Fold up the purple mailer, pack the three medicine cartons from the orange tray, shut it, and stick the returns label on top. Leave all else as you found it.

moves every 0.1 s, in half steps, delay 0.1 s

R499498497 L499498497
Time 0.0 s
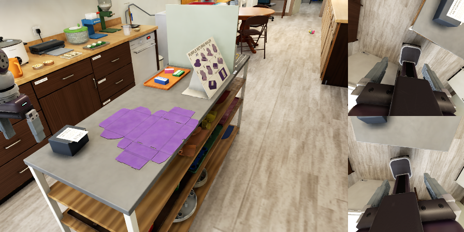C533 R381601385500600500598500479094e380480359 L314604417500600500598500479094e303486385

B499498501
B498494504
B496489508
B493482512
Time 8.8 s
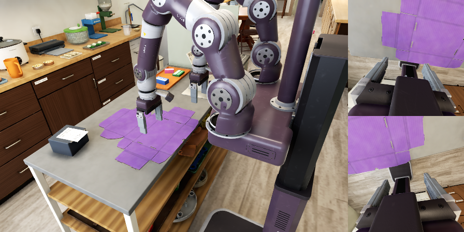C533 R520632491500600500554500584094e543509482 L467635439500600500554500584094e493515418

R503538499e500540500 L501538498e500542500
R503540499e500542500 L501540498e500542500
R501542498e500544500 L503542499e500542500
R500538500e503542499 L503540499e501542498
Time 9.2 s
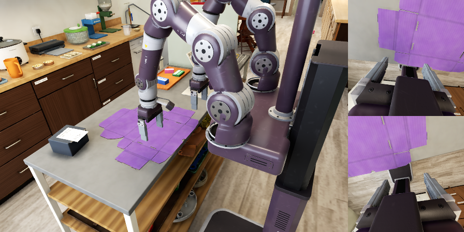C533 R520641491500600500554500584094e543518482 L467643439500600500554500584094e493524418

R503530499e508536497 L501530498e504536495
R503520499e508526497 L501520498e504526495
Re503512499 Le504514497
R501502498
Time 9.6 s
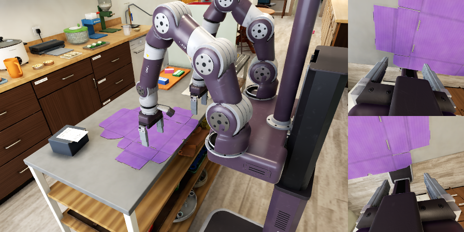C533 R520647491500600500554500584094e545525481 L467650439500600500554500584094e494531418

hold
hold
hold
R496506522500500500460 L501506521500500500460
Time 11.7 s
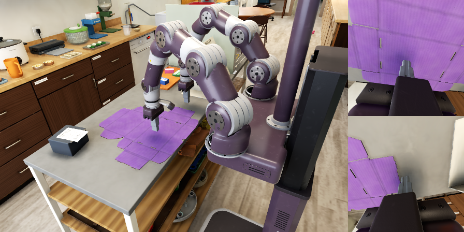C533 R507660535500600500553500585000e536545509 L467660470500600500553500585000e492547437

hold
hold
hold
R504514497 L501514498
R504530497 L501528498
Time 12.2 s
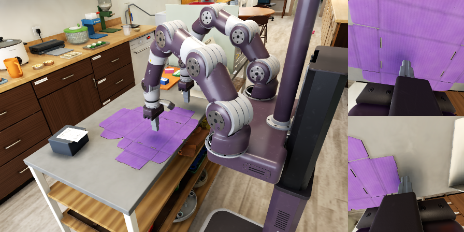C533 R507659535500600500553500585000e536545509 L467660469500600500553500585000e493546437

R502534496 L502532496
R499528493 L501526498
R497518492 L501518498
R499512493 L501512498
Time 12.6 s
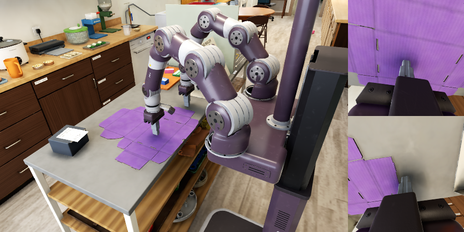C533 R507666534500600500553500585000e534549510 L467666469500600500553500585000e491551439

R500508496 L501510498
R501508498 L501508498
L501504498
hold
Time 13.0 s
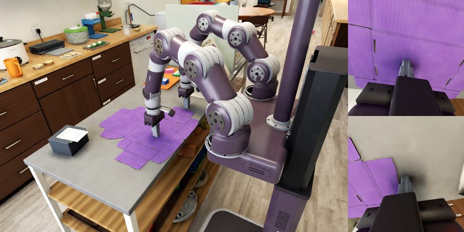C533 R507669534500600500553500585000e533551511 L467669469500600500553500585000e490553440

hold
R496500489 L501504498
R493500483 L501506498
R491500482 L501508498
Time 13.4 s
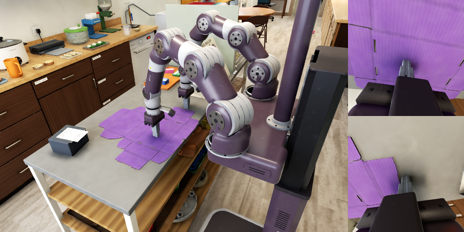C533 R507669533500600500553500585000e532551510 L467669469500600500553500585000e490553440

R493500483
R494500488
R495498491
R494492488
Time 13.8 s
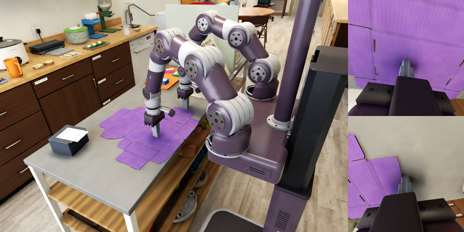C533 R506669531500600501553499585000e531551509 L467669469499600500553501585000e490553440

R494482488497500501500
R493470486491500505500
R490462484485500508500
R489458481479500512500
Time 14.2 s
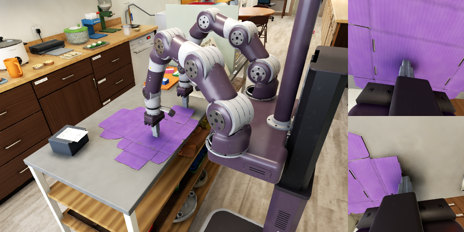C533 R505665530498600497553503585000e532548508 L467669469500600500553500585000e490553440

R486456478475500515500
R480458468474500517500
R473462458474500517500
R469468450477500516500
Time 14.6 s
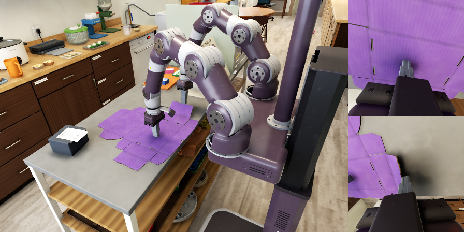C533 R502656525488597481551522583000e537544509 L467669469499600500553500585000e490553440

R467476449481500511500
R470490452488500507500
R479498466
R507490512510500494500
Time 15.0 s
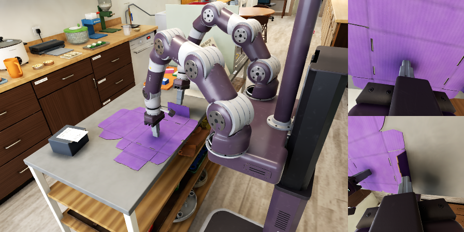C533 R496652515482594471549535580000e537542506 L467669469500600500553500585000e490553440

R528480558526500483500 L501506498
R492486569527500484500 L501494498
R436500560521500488500 L494480499
R404514554519500487500 L455476501
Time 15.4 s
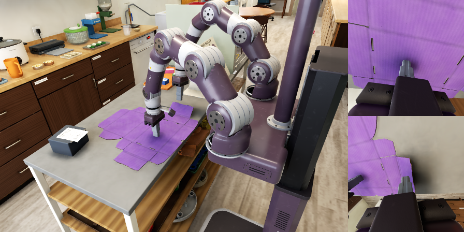C533 R495650525490598485552518583000e536541505 L467668469500600500553500585000e490553439

R402528548521500488500 L417482503
R433550528520500492500 L395488506
R471564506516500494500 L394488505
R493546497 L417488503
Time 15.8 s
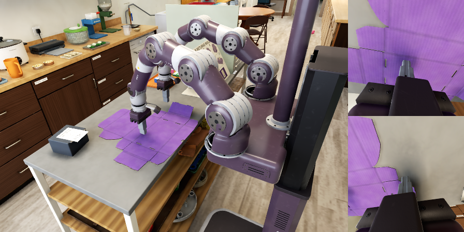C533 R478658534499600497553503585000e524555506 L448664471500600500553500585000e484555437

R501516498504500500500 L449490500
L476494500
hold
R501498498
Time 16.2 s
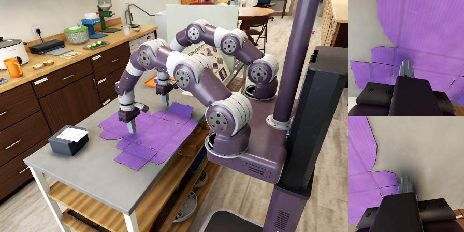C533 R478662534500600500553500585000e521559505 L439663471500600500553500585000e478560436

hold
hold
hold
R493514488 L498512495
R486530478 L494522490
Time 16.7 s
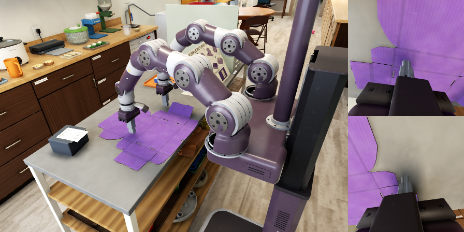C533 R477663533500600500553500585000e521559505 L438663471500600500553500585000e478560436

R488528479 L492524489
R491514487 L495516491
R496508489 L500510496
R498506490 L502506496
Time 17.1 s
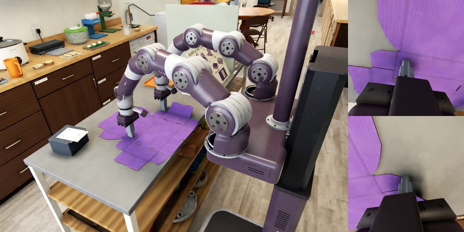C533 R474668530500600500553500585000e518563504 L437668469500600500553500585000e476563436

R498504490 L501506498
R494502488 L501506498
R494494488
R494484488
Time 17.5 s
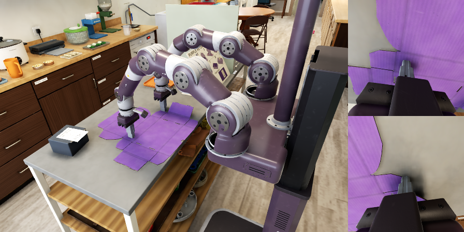C533 R474668529500600501553500585000e518564503 L437669469499600500553500585000e476564436

R493470486
R492462485
R488458479
R482456472
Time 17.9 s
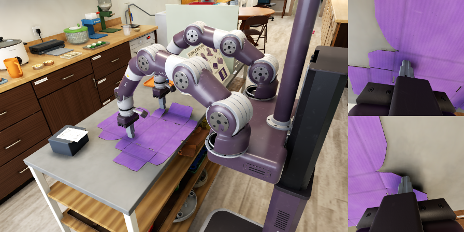C533 R473662527500600501553499585000e518560502 L437669469499600500553501585000e476564436

R478462463
R476472458
R476490458
R477504460
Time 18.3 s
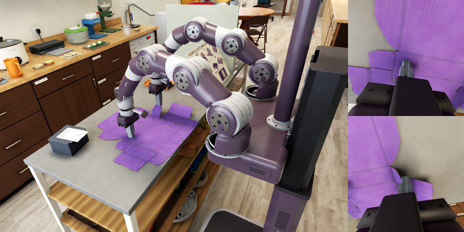C533 R469655520500600501553499585000e518555497 L437669469499600500553501585000e476564436

R477508460
R475510459
R475518459
R479526461
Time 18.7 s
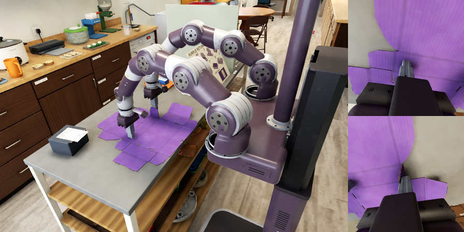C533 R463657512500600500553500585000e515557492 L437669469500600500553500585000e476564436

R481540466
R484548473
R491540482
R495524487
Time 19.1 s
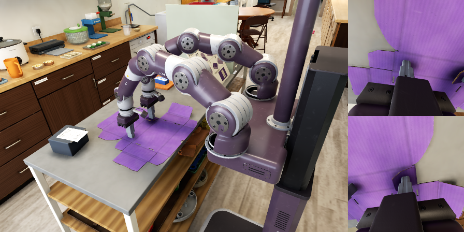C533 R459666505500600500553500585000e511564489 L437669469500600500553500585000e476564436

R488500479
R479490461
R476480458
R480474468 L503504499
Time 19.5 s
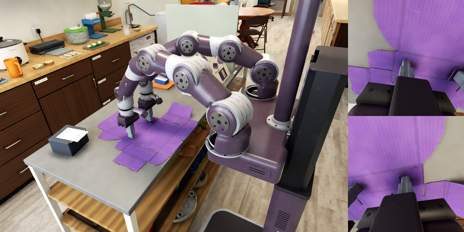C533 R456665500500600500553500585000e509566486 L437669469500600500553500585000e476564436

R488480483 L503492499
L499480493
L478478463
R504498500500500500500 L458482429
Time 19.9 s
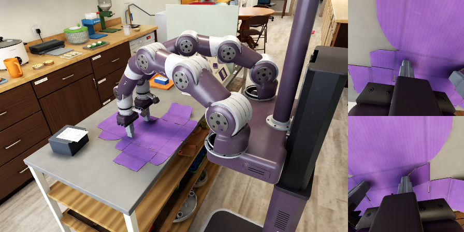C533 R454662497500600500553500585000e509565483 L436666468500600500553500585000e476563435

L449486412
L446488413
L454490425
L466492442
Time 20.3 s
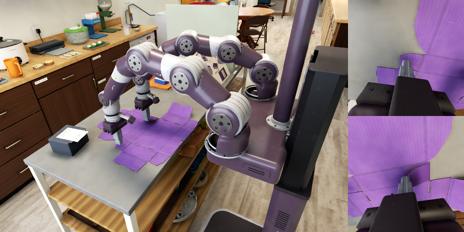C533 R454662497500600500553500585000e509565484 L425664450500600501553499585000e470559425

L482494467
hold
hold
hold
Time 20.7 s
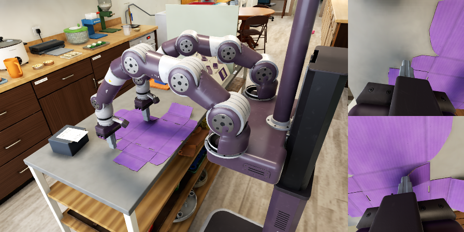C533 R454662497500600500553500585000e509565484 L421663444500600500553500585000e468559420

hold
hold
L505498503
R504500502
hold
